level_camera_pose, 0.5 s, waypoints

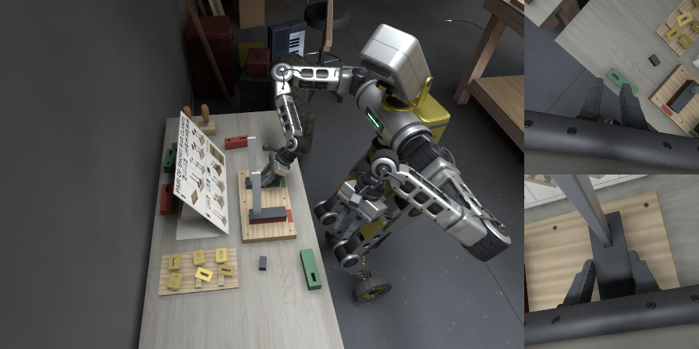R 0 1041 936, -58 81 -6, -11 0 99, 45. L 207 772 515, -34 91 -25, -59 0 81, 24. Base. Camera 1102, 0 74 68, 100 1 0
R500760484442581494489500599045 L552693379466591475441500581024 B500500500

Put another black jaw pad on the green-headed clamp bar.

R500761484442582494489500599067
